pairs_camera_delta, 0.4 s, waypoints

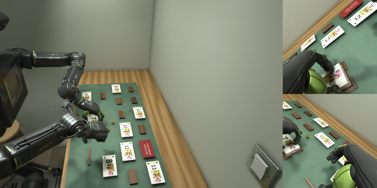R -202 187 877, -25 64 73, 81 -28 52, 60, tips 15 9 124, 23 84 126, 6 84 125, -10 40 66, -21 39 60. L -254 149 1075, -5 84 54, -98 7 -19, 38, tips 15 -21 124, 23 -69 124, 6 -79 126, -10 -43 55, -22 -42 51. Base. Camera 1587, 6 -84 -53

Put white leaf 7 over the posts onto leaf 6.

R: position x=+11 y=+14 z=-3 rotation rx=-3.3 ry=+3.8 rz=+1.3 grip=+1 thumb thumb_x=+0 thumb_y=+0 thumb_z=+0 index index_x=+0 index_y=+0 index_z=+0 middle middle_x=+0 middle_y=+0 middle_z=+0 ring ring_x=+0 ring_y=+0 ring_z=-1 little little_x=+0 little_y=+0 little_z=+0 | L: position x=+1 y=-5 z=-3 grip=+2 thumb thumb_x=+0 thumb_y=+3 thumb_z=+0 index index_x=+1 index_y=-9 index_z=+1 middle middle_x=+0 middle_y=+0 middle_z=-1 ring ring_x=+0 ring_y=+2 ring_z=+6 little little_x=+0 little_y=+1 little_z=+3 | base forward=+0 left=+0 turn_left=+0.0
